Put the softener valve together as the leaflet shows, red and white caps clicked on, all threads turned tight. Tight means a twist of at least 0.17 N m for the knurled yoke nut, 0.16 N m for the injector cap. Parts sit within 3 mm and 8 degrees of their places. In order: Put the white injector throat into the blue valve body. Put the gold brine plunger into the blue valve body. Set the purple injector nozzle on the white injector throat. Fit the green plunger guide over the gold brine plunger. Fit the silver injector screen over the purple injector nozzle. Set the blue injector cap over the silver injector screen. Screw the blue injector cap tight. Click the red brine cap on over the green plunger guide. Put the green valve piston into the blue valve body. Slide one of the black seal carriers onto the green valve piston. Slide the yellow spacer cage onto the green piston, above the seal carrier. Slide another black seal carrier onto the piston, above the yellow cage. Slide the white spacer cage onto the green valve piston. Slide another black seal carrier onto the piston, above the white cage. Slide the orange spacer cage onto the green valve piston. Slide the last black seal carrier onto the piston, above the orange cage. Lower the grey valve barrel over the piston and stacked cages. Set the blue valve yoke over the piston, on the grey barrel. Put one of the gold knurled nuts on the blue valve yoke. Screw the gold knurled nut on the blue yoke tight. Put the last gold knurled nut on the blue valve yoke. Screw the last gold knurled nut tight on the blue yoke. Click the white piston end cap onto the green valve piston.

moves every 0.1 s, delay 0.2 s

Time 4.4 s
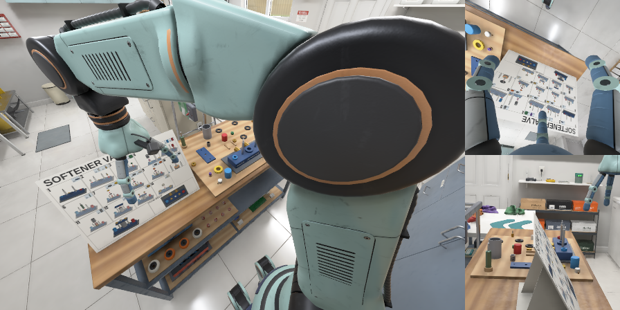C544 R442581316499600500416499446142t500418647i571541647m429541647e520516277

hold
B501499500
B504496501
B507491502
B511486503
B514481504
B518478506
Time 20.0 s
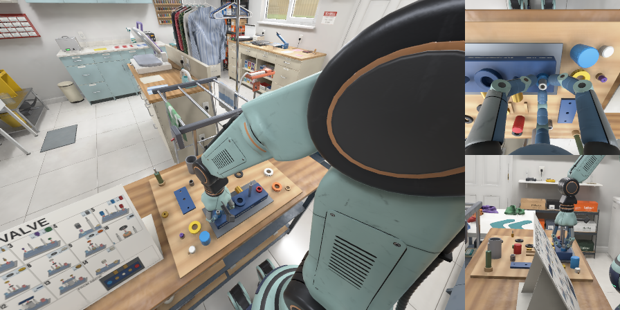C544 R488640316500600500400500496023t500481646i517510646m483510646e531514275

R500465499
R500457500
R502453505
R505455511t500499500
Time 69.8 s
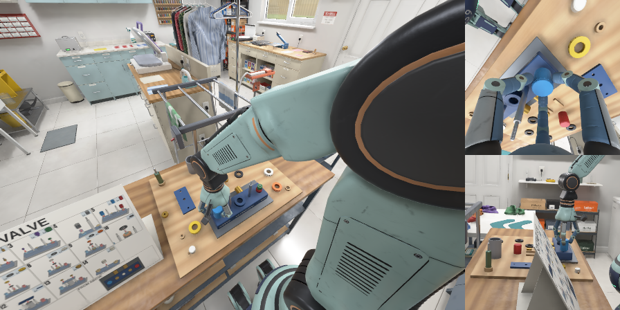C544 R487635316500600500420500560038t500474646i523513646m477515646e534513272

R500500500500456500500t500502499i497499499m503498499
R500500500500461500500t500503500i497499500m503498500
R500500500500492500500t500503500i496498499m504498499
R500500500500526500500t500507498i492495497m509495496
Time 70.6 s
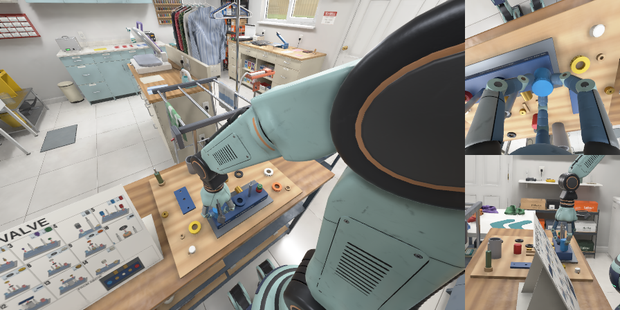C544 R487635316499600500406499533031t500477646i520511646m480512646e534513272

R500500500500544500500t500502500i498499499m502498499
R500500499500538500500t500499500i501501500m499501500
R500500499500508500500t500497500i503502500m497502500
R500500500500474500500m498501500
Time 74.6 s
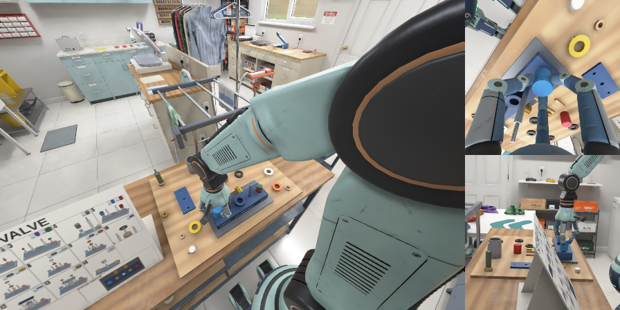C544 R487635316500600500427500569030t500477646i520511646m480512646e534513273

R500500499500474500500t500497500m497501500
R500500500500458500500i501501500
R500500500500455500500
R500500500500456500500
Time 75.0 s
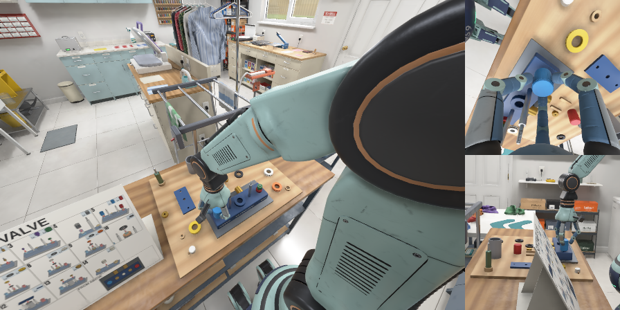C544 R487635316500600500431500572037t500473646i523512646m477514646e534513273

R500500500500456500500t500503501i498499501m503498501
R500500500500455500500t500502500i497499499m503498499
R500500500500461500500t500503500i498499500m502498500
R500500500500493500500t500502499i496498499m504497498
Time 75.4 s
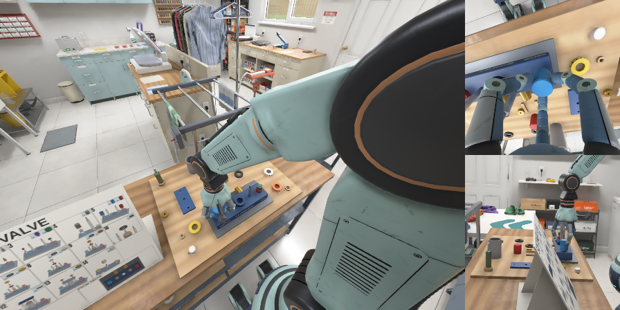C544 R487635316499600500401499513035t500474646i522512647m478513647e534513272

R500500500500526500500t500506498i492495497m509495497
R500500500500542500500i491495496m510495496
R500500500500545500500t500507498i491496496m509494496
R500500500500545500500i490496496m509493496
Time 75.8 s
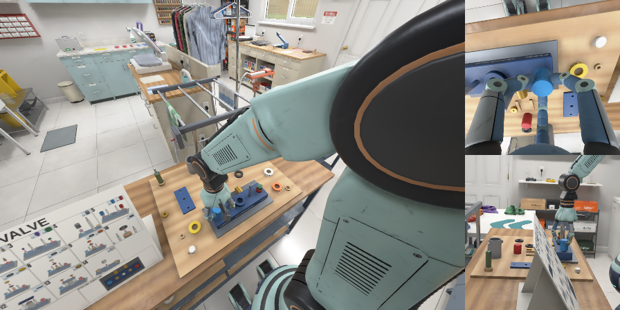C544 R487635316499600500400499509031t500476646i520511646m479512646e534513273

R500500500500545500500t500505498i492497497m507494497
R500500500500545500500t500502499i497499499m503498499
R501500500500538500500t500499500i501500500m499501500
R501500500500507500500t500496500i503501500m497502500
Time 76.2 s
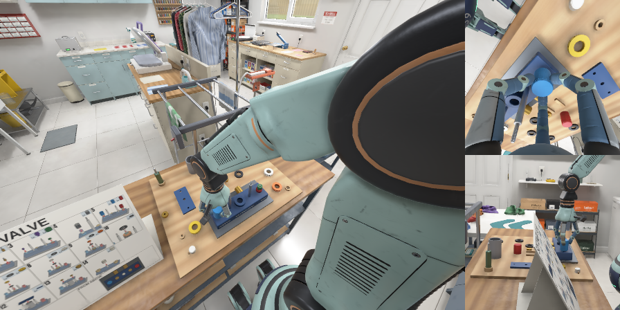C544 R487635316500600500427499569030t500477646i520511646m480512646e534513273

R500500500500474500500
R500500500500459500500t500498500i501501500
R500500500500456500500
R500500500500456500500i501501500
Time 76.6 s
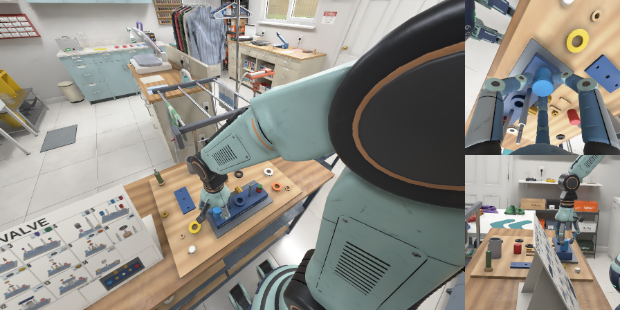C544 R487635316500600500437500578037t500473646i523512646m478514646e534513273

R500500500500455500500t500504500i497500500m503497500
R500500500500455500500t500502500i496499499m503497499
R500500500500459500500t500503500i497499500m502498500
R500500500500474499500t500502499i497498499m504498499
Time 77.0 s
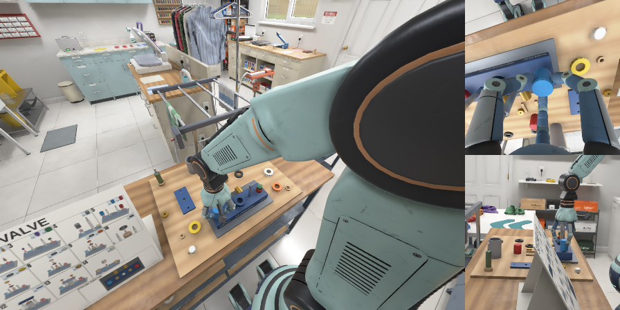C544 R487635316499600500401499513035t500475646i522512646m478513646e534513273

Rt500506498i492495497m509495497
Rt500509496i488492494m513493494
R500500500500500500500
hold
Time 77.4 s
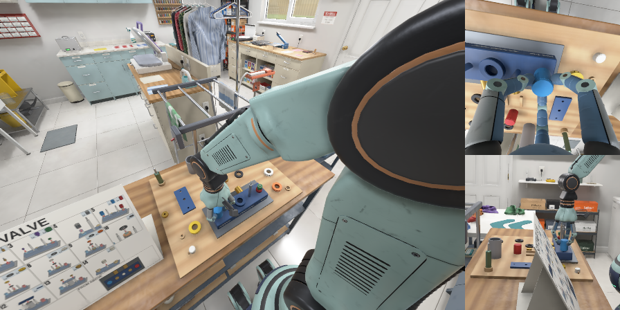C544 R487635316500600500402500482030t500477645i519512646m479511646e534513273

R500499500500503500500
R500499500500519500500
R500500500500535500500
R500500500500543501500
R500499499500545501500
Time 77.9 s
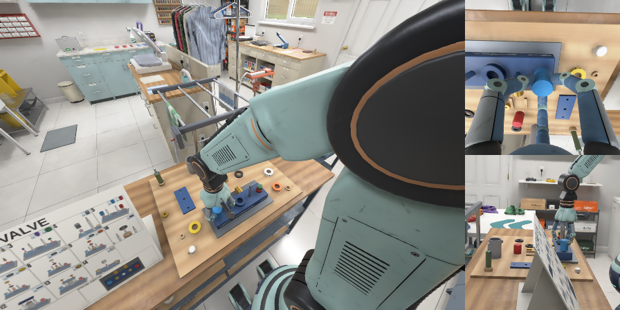C544 R487635316500600500400500501030t500477645i520511645m480512646e533513273

R500499499500544500500
R500500500500544500500t500506498i491496496m508495496
R500499500500545500500t500502499i497499499m503498499
R500499499500539500500t500499500i501500500m499501500
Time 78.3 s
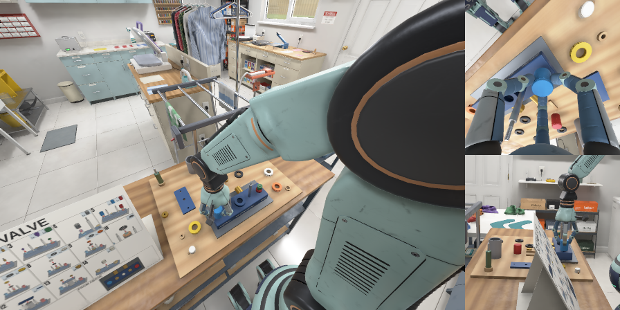C544 R487635316500600500422500562030t500477645i520511645m480512646e533513273

R500500499500507500500t500497500i502501500m498501500
R500500500500474500500t500498500
R500500500500458500500
R500500500500456500500
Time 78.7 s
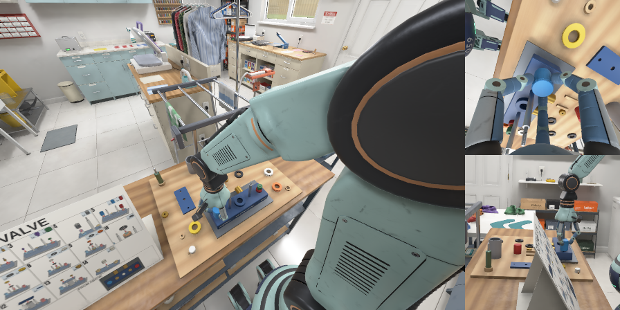C544 R487635316500600500443500582035t500475645i522512646m478513646e533513273

R500500500500456500500
R500500500500455500500t500502501i498499501m502499501
R500500500500455500500t500501500i497499499m503498499
R500500500500461500500t500505498i492496497m508496497
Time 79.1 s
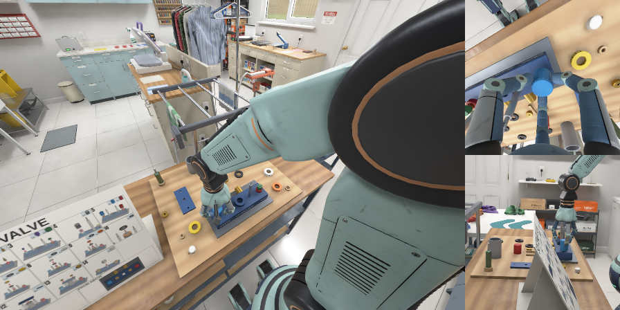C544 R487635316500600500405499530035t500474646i522512646m477513646e534513273

R500500500500492500500t500508496i488494494m512493494
R500500500500526500500t500506498i492494496m510495496
R500500500500542500500
R501499500500545500500i492496497
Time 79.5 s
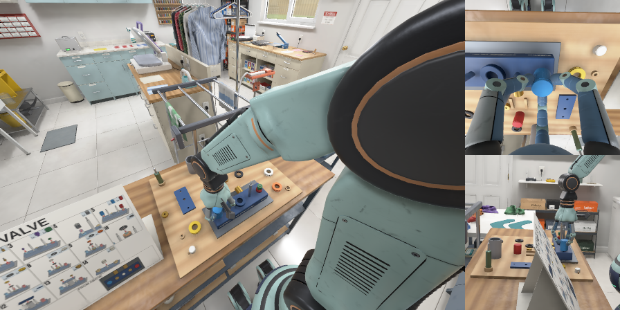C544 R487635316499600500400499501030t500477645i520511645m480511645e534513273

R501499499500545500500t500506498i491496496
R500500499500545500500t500505498i492497497m507495497
R500500500500545500500t500501500i497498499m502498499
R500499500500538500500t500498500i501500500m499500500
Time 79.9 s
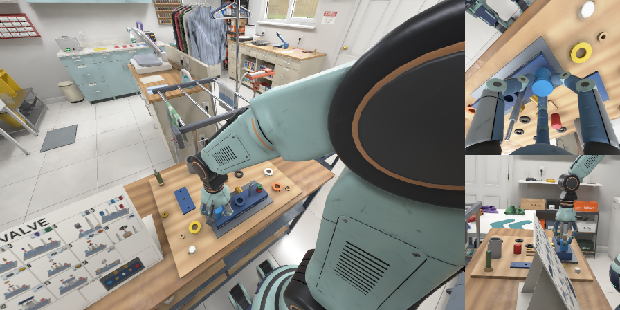C544 R487635316500600500422499562030t500477645i520511645m480512646e534513273

R500500499500507500500t500498500i502500500m498501500
R500500499500474500500
R500500500500459500500
R500500500500455500500
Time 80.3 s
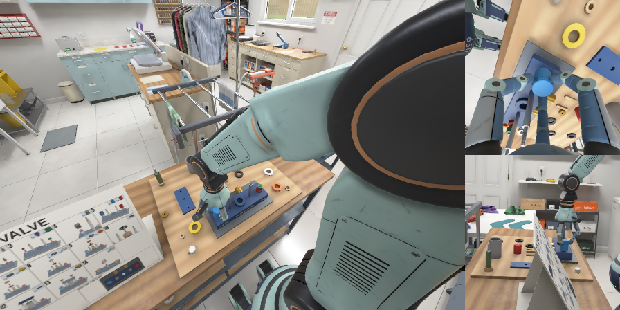C544 R487635316500600500443500582034t500475645i522512646m478513646e533513273

R500500500500455500500
R500500500500456500500t500502501i498500501m502499501
R500500500500456500500t500501500i497500499m503498499
R500500500500462500500t500505498i492497497m508496497
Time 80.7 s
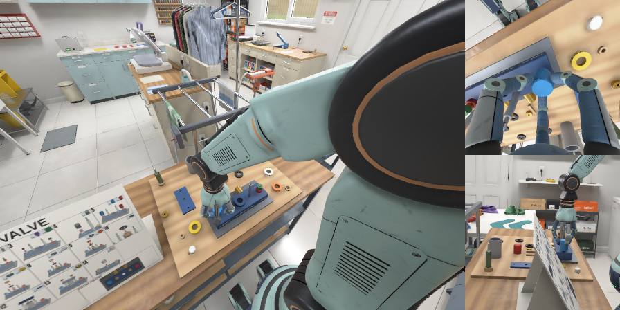C544 R487635316499600500404499529035t500475645i522511646m477513646e534513273

R500500500500493500500t500508496i488494494m512493494
R500500500500526499500t500506498i492494497m510496496
R500500500500542500500
R500500500500545500500m508495497
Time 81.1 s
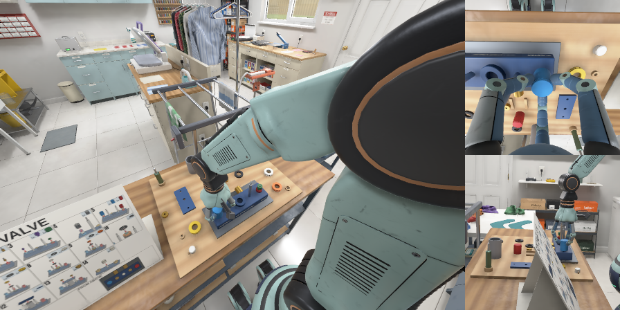C544 R487636316499600500400499501030t500477645i520511645m480512645e534513273

R501499500500544500500t500507497i490496496m509494496
R500500500500544500500t500504499i494497498m505496498
R500500499500545500500t500501499i498499499m502499499
R500499499500539500500t500499500i501500500m499501500
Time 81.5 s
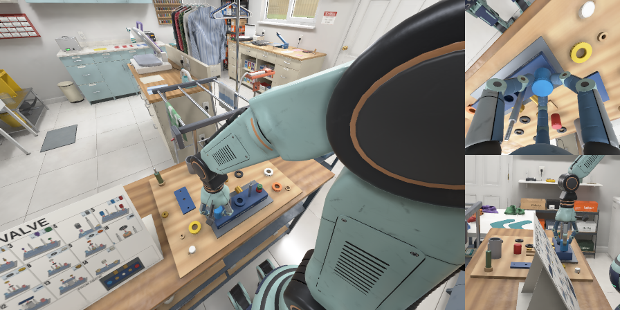C544 R487635316500600500422500562030t500477645i520511645m480512645e533513273

R500500500500507500500t500498500i502501500m499501500
R500500500500474500500
R500500500500458500500
R500500500500456500500
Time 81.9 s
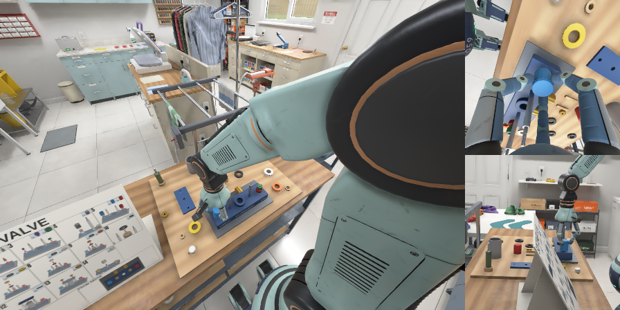C544 R487636316500600500443500582034t500475645i522512646m478514646e533513273

R500500500500456500500
R500500500500455500500t500502501i498500501m502498501
R500500500500455500500t500501500i497500499m502498499
R500500500500459500500t500504498i493497497m507495497
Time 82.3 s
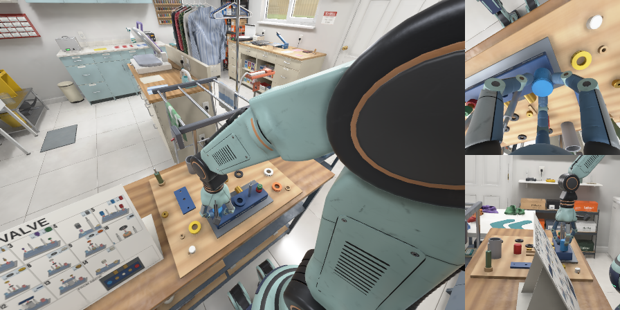C544 R487635316500600500405500530035t500475645i522512646m478514646e533513273

R500500500500474500500t500508496i489493494m512493494
R500500500500491500500t500508497i490493496
Rm512495495
Rt500508498
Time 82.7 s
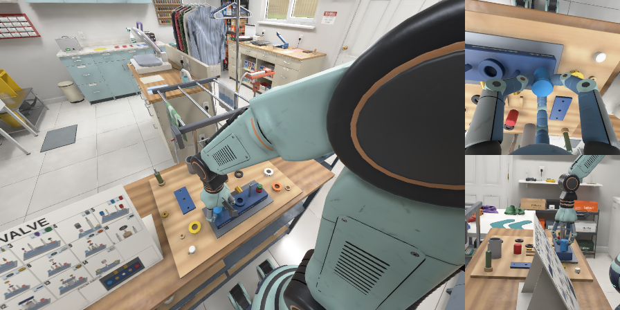C544 R487636316500600500402500482030t500477645i519512645m479511645e533513273

R500500500500503500500i491493496
R500500500500518500500
R500500500500535500500
R500500499500543500500t500504498i494496498m507497498
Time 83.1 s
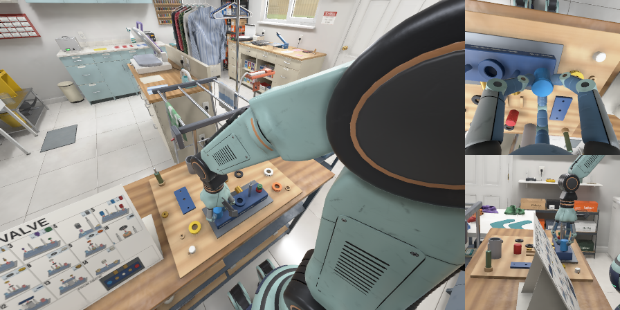C544 R487636316500600500401500487030t500477645i520511645m480512645e533513273

R500500499500544500500
R500500500500545500500
R500500500500544500500t500504499i495497498m506497498
R500500499500544500500t500501499i498499499m502499499
